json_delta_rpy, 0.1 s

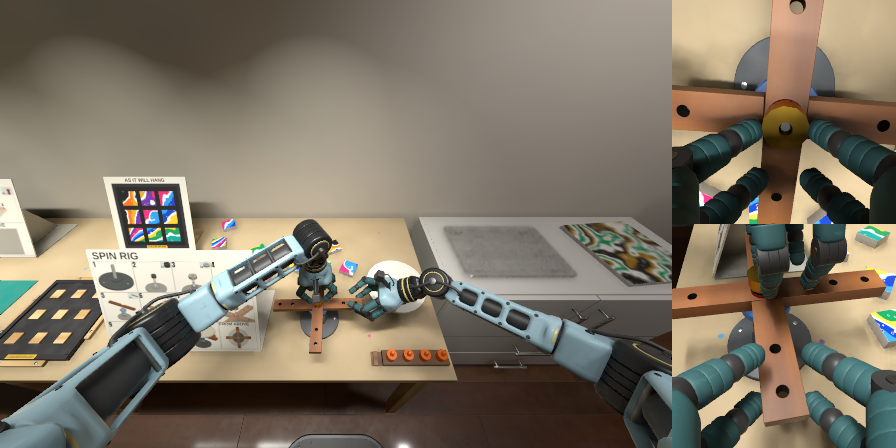R 449 -57 112, 12 81 -57, 99 -14 0, 22, tips 19 -19 131, 19 19 131, -19 20 131, -19 -20 131. L 465 52 124, 0 0 -100, -9 100 0, 27, tips 19 22 131, 19 -21 131, -19 -18 131, -19 19 131. Base. Head 0 43. Camera 137 -1 698, 73 0 -68, 0 -100 0

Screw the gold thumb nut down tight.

{"right": {"ring": {"ring_x": 0.0, "ring_y": 0.0, "ring_z": -1.0}}, "left": {"position": {"x": -0.5, "y": -2.3, "z": -0.5}, "rotation": {"roll": 0.0, "pitch": 0.0, "yaw": -6.9}, "grip": 0.08, "thumb": {"thumb_x": 0.0, "thumb_y": -8.7, "thumb_z": -4.1}, "index": {"index_x": 0.0, "index_y": 12.2, "index_z": -6.0}, "middle": {"middle_x": 0.0, "middle_y": 12.7, "middle_z": -6.7}, "ring": {"ring_x": 0.0, "ring_y": -12.2, "ring_z": -6.7}}}
